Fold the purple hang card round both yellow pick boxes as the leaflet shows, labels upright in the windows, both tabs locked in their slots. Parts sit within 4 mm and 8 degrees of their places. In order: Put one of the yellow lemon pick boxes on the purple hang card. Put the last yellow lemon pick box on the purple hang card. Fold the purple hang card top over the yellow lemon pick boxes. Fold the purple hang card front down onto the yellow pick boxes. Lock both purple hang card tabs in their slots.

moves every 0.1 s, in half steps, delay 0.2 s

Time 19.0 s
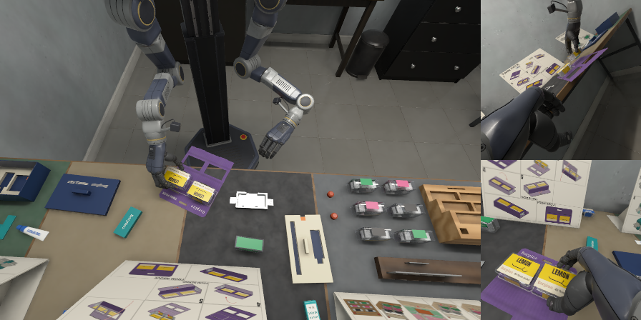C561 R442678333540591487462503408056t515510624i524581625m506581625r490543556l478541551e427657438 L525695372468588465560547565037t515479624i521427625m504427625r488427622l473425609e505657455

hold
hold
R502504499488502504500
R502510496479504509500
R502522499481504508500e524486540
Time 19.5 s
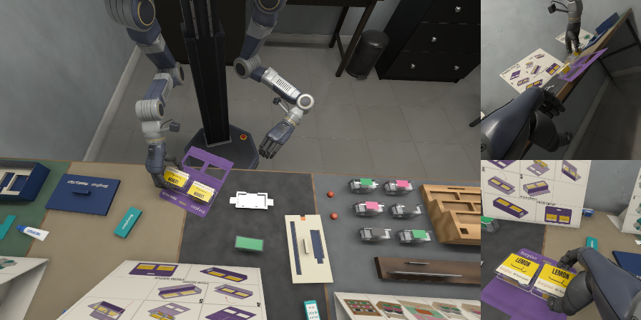C561 R442678332540591485462502408056t515510624i524581625m506581625r490543556l478541551e427657438 L525695372468588465559547565037t515479624i521427625m504427625r488427622l473425609e505657455

R503530500487502506500
R504528499492502503500
R502522499
R500514500
R501514502
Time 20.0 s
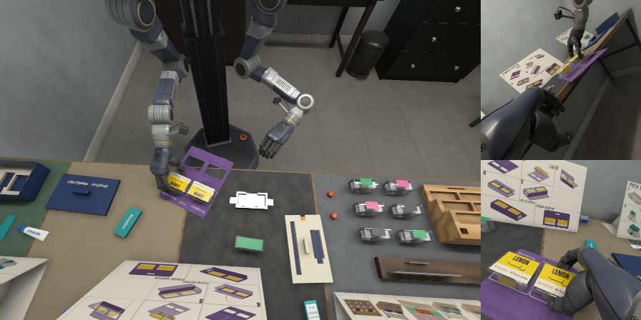C561 R443685331534590473460488409056t515510624i524582625m506582625r490543556l478541551e431654446 L525695372468588465559547565037t515479624i521427625m504427625r488427622l473425609e505658455

hold
Rt499514499
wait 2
R500502503
R501496504500500500500
R502498506
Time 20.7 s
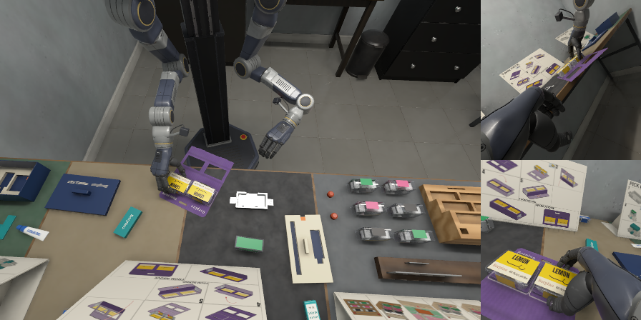C561 R442686330534590473459488409056t516511624i524583625m506582625r490543556l478541551e431654446 L525695372468588465559547565037t515479624i521427625m504427625r488427622l473425609e505658455

R503500510
hold
R499502506
hold
hold
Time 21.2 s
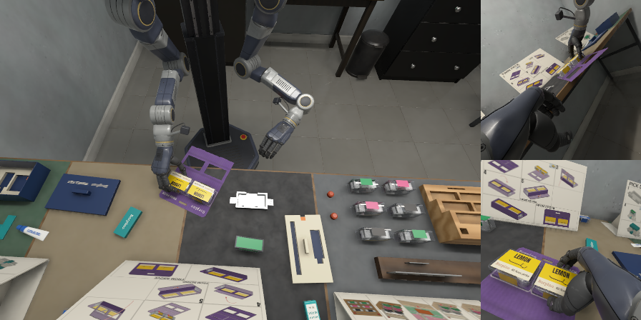C561 R443686332534590473459488409057t515511624i524582625m506582625r490543556l478541551e431653448 L525695372468588465559547565037t515479624i521427625m504427625r488427622l473425609e505658455

Rt500511500i500494500m500495500
Rt500504500i500498500m500498500
Rt500499500i500501500m500501500
R500500500t500498500i500502500m500502500
Rt500497500i500503500m500503500
Rt500496500i500504500m500504500
Rt500492500i500507500m500507500r500498504l500500503
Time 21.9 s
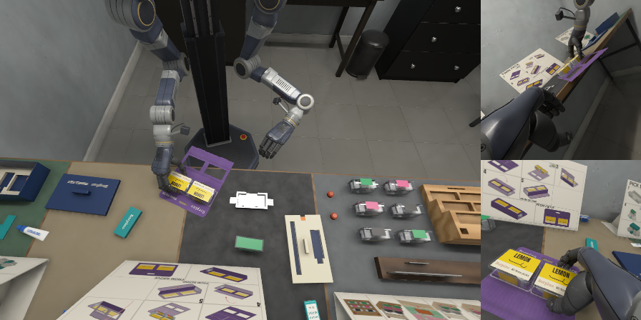C561 R443686332534590473459488409061t516509624i524584625m506584625r490543556l478541551e431653448 L525695372468588465559547565037t515479624i521427625m504427625r488427622l473425609e505658455

Rt500494500m500506500l500499503
Rr500498507l501498506
Rl500499504
Rr500500504l500500503
R500498503r500500502l500500502
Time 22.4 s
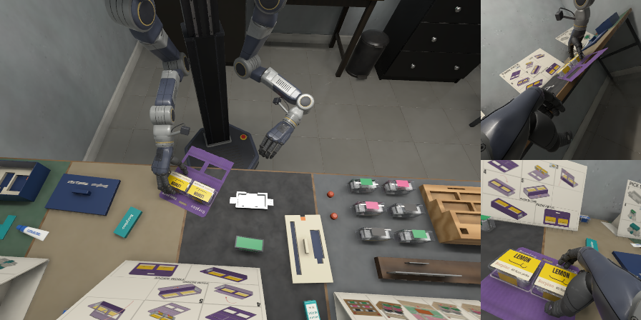C561 R443686332534590473459488409075t516502624i524591625m506591625r490541561l479540555e431653448 L525695372468588465559547565037t515479624i521427625m504427625r488427622l473425609e505658455

R500494503r500500502
R500478503r500500502
R498464501500498500500l500500501
R498460494499486498500
R497460487500472497500
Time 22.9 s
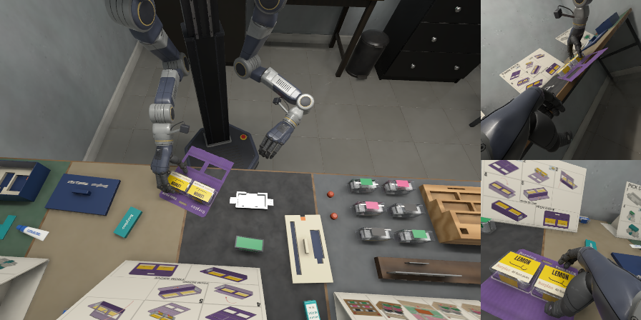C561 R443683332534590473459488409075t515501624i524592625m506591625r490541565l478539558e431654447 L525695372468588465559547565037t515479624i521427625m504427625r488427622l473425609e505658455

R498468478502456496500l501500501
R501476472502444496500
R501484469502440496500
R502490470502438496500 L498500501
R502494470503438495500 L489512506500502500500
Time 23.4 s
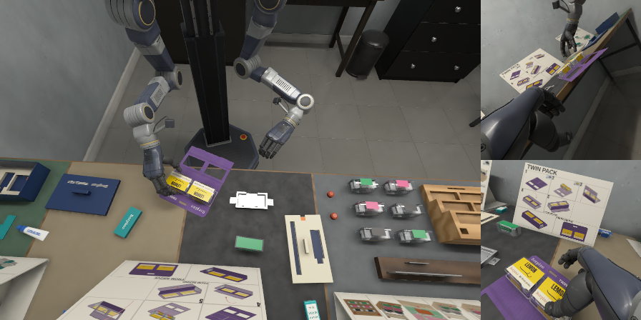C561 R443674327544589488495490401075t516501624i524592625m506591625r490541566l479539559e425658434 L525695372468588465559547565037t515479624i521427625m504427625r488427622l473425609e505658455

R502496470503440495500 L475524510
R502500470503440498500 L462532510499502498500
R505506471504440499500 L452534510497504500500
R508510471504440499500e452464397 L439536510497506502500
R510516474504440499500 L432534508497506502500
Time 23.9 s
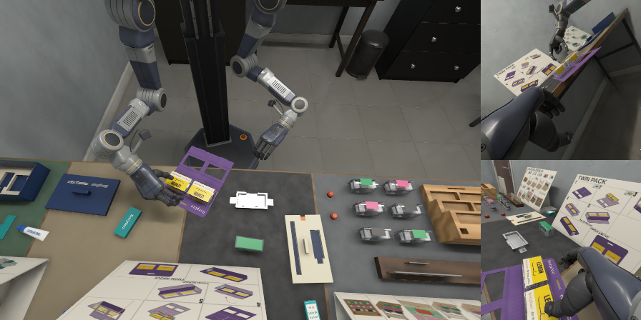C561 R444674319544588519551492414075t516501624i524592625m506591625r490541566l479540559e413658406 L518701373468588466561547564037t515479624i521427625m504427625r488427622l473425609e501657457

R511528479504442499500 L428530506498506501500
R518540484504448499500 L426524502498506501500e473488511
R519550498503470500500 L425518498498506504500e476488509
R516550513500490500500 L427512494497506502500e483490508
R510536520 L433506492498506501500e487494510
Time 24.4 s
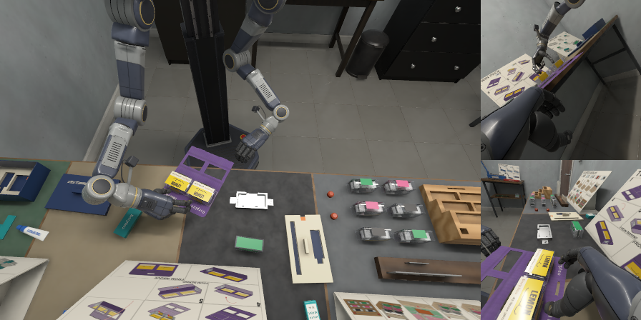C561 R447682314529586543587495451075t516501624i524592625m506591625r490541566l479540559e405646379 L499709374464587466563550559037t515479624i521427625m504427625r488427622l473425609e494653460

R507518515 L443500492498504501500
R502510509 L455496492
R501510504 L467492490
Rt499501500 L485494494
hold
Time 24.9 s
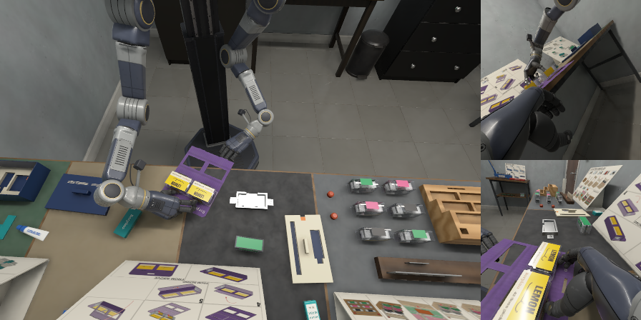C561 R449689316528586543588494453075t516501624i524592625m507592625r490541566l479540559e407647380 L483710371462586466565551556037t515479624i521427625m504427625r488427622l473425609e490651462

hold
Rt498501500 Le508502504
Rt497501500m499501500 Le524508514
Le536512520
Le539510520
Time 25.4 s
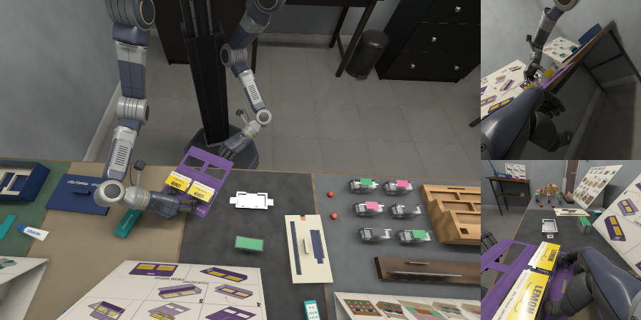C561 R449689316528586543588494453075t516501624i524592625m507592625r490541566l479540559e407647380 L481710370462586466565551556037t515479624i521427625m504427625r488427622l473425609e490651463

Rm498501501 Le539508518
Rt496502501 Le538508516
L500500500e535508513
Le534506511
Le533504510
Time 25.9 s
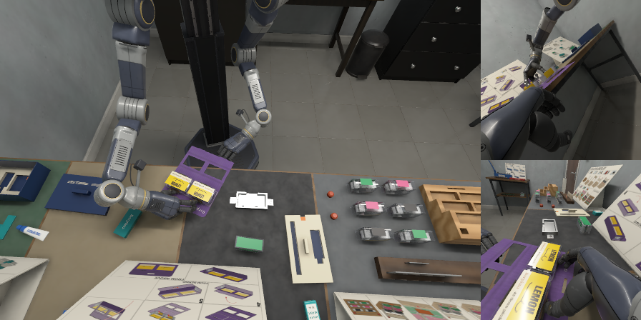C561 R449689316528586543588494453075t516501625i524592625m506592625r490541566l479540559e407647380 L481710370462586466565551556037t515479624i521427625m504427625r488427622l473425609e500654468

Rt498502500i499498500m500498500 Le530504509
Rt499507500i499495500m500496499r500500498l500500498 Le529504508
Rt500513500i499493500m500493499r500500497 Le528504506
Rl500500497 Le527502505
Rt499511500i500499500m499497500r500500497 L489482493e527502502
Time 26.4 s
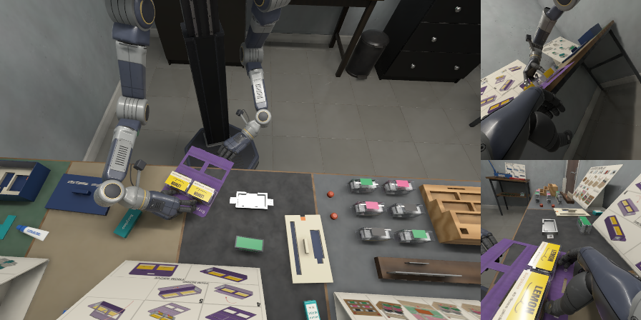C561 R449689316528586543588495453073t516502625i523588625m507590625r490541565l479540559e407647380 L481710370462586466565551556037t515479624i521427625m504427625r488427622l473425609e509655471

Rt498503500i500502501m499499501r500500497l501501498 L477460480500500503500e522504496
Rt497499500i500504500m499501501l501501498 L476442479500496503500
Rt497498500r500500497l500500498 L479432486498494501500
Rt497497500i500503500m499502501r500501499l500500499 L477426490497492502500
Rt497496500m500503501r500501500 L473422488497490502500
